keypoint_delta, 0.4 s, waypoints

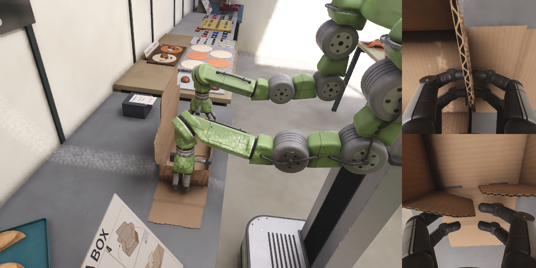R 38 663 981, 1 100 0, -99 1 16, 31, tips 18 -24 131, 18 23 131, -18 23 130, -18 -23 131. L -17 695 658, -1 100 0, -17 0 -99, 0, tips 19 10 130, 18 -5 129, -18 -6 129, -18 9 129. Base. Camera 697, 4 58 81, 100 -7 0

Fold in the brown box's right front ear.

R475500447494500501503499500t500502499i500501500m500501500r500499500 L502509500502500499502500499t500492496i500513492m500514492r500486492 B500500500
